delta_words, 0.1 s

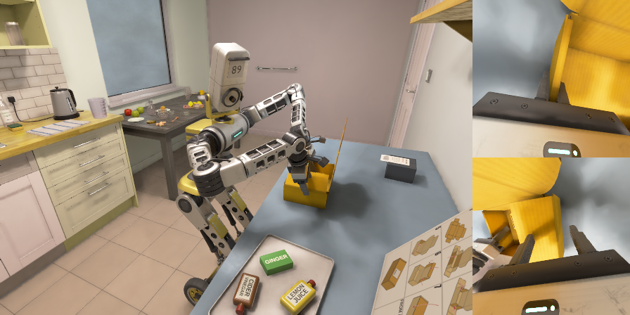R 253 477 803, 37 89 28, -29 40 -87, 70. L 359 558 1040, 42 88 -20, -42 0 -91, 9. Base. Camera 1434, -1 42 91, 100 2 0

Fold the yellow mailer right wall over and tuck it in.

R right 1 down 2 tipaway 0 L right 2 down 13 away 2 tipaway 0 close 4 B500500500
